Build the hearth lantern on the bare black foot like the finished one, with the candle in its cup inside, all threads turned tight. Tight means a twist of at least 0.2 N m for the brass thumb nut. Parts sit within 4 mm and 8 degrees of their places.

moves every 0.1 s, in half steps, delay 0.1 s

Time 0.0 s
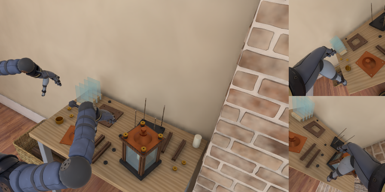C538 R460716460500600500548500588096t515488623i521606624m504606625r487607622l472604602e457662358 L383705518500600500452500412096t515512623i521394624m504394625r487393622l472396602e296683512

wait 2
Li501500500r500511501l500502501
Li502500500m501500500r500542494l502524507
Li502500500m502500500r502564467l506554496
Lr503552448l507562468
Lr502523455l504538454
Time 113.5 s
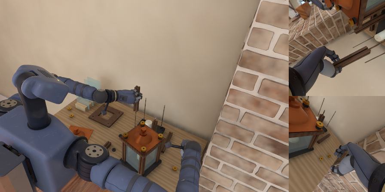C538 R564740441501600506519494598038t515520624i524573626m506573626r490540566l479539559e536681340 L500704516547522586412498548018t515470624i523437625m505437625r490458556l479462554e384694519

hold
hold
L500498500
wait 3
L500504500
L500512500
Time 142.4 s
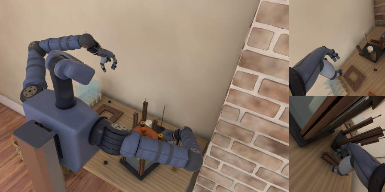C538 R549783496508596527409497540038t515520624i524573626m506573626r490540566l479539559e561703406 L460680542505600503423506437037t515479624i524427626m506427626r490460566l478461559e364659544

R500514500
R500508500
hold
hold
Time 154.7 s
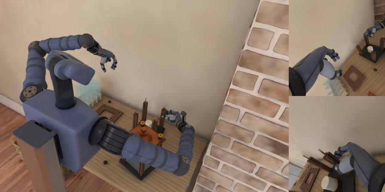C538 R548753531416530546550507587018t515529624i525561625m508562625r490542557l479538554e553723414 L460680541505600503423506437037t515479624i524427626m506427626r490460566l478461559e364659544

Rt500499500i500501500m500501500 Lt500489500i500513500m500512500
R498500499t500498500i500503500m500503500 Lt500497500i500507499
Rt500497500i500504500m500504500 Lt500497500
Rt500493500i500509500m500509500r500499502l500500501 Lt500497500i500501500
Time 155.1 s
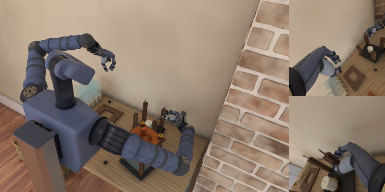C538 R548754531416530546550507587023t515526624i525563626m508565626r490542557l479538554e553723414 L460680542505600503423506437013t515469624i524441625m506440626r490460566l478461559e364659544

Ri499509500m499509500r500499504l500500502 Lt500501500
Rt500496500m499506500l500501504 Lt501494498i499504499m500504498r500500499l501500499
Rt500499500 Lt500499500i500500499m500500499r500500501l501500500
Rr500500502 Li500499500m500499500
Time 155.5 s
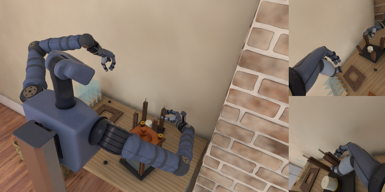C538 R548754531416530546550507587038t515520624i524573626m507574626r491541561l479538557e553723414 L460680542505600503423506437008t515466623i523443625m506442625r490460565l479461559e364659544

R503498500r500500502l500500501 L498504503m500498501r500500501l500500501
R508498496l500500501 L491510508500498500500
R517498490r499500502 L480524520500496500500
R525496483m499500500 L467540531500492500500
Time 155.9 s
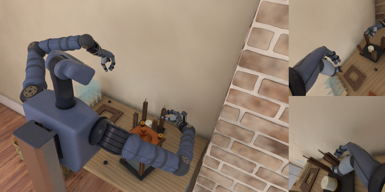C538 R550753530416530546550507587039t515520624i524573626m507574626r490541563l479538559e553722414 L458683544505600503424506436011t515466624i524440625m506441625r490460566l479461560e361661544

R528486479499498494500t500501500r500500502 L456552542500490500500
R526472475497496488500r500500502 L448562551501490498500
R523454472495496479500 L444568556503488500500
R513438470493494472500 L444568556503486500500
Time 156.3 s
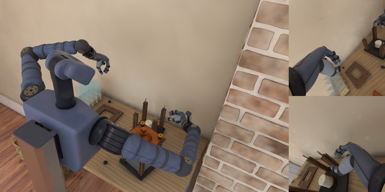C538 R555749525418536544549505587038t515520624i524573626m506574626r490540565l479539559e554719411 L449694553505600504428506430011t515466624i524441625m506441625r490460566l479461560e352668542

R505428469491492468500e529424464 L445568554501486498500
R505424469491492466500 L445570554501488498500
R504424471491492466500 L444568556503488500500
R503424470489492467500 L444568556502488501500
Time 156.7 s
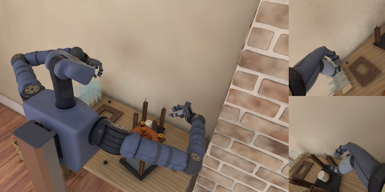C538 R557735518427558537544499590038t515521624i524573626m506574626r490540566l479539559e560704403 L437709565505600506436508424011t515466624i524441625m506441625r490460566l479461560e340676537

R503422470489492467500 L444568556501486498500
R503424470491490466500 L444568556501486498500
R501424471492490467500 L444568556503488500500
R501424471492492467500 L446568557503488500500e479508482
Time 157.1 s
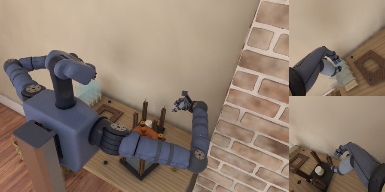C538 R558719511443577527538496592038t515521624i524573626m506574626r490540566l479539559e562693398 L425724577505600507443508418011t515466624i524441625m506441625r490460566l479461560e332681531

R501428468489492467500 L449566552501488498500
R501434466489490467500 L454558546501488498500
R503446460491490466500 L464544535502490501500
R505460449491492466500 L475528524502494501500
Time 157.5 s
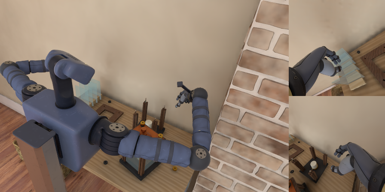C538 R560703503466592517530493595038t515521624i524573626m506574626r490540566l479539559e563685395 L413739589505600508451509413011t515466624i524441625m506441625r490460566l479461560e328684527

R506474438489492467500 L487516510
R507488430489490467500 L496504502
R507498430491492468500
R508500436493494472500
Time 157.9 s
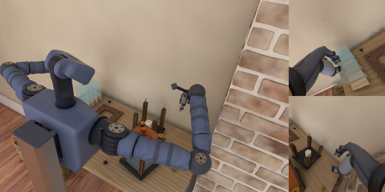C538 R562700488489599509523494597038t515521624i524573626m506574626r490540566l479539559e560681385 L412741591504600509452510413011t515466624i524441625m506441625r490460566l479461560e327684527

R504500451494494478500
R501500468495496486500
R502500484498498493500
L502500501
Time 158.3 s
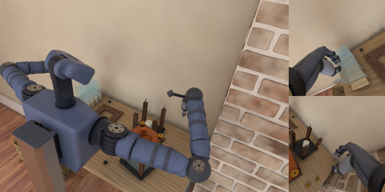C538 R563700480501600506519494598038t515521624i524573626m506574626r490540566l479539559e558680379 L411741591504600509452510413011t515466624i524441625m506441625r490460566l479461560e327684527

hold
R500500500
hold
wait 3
L500506500
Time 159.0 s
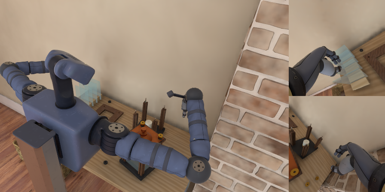C538 R563700480501600505519495598038t515521624i524573626m506574626r490540566l479539559e558680378 L412741591504600509452510413011t515466624i524441625m506441625r490460566l479461560e327684527

L500514500500498497500
L500520500
L497524500
L499526502
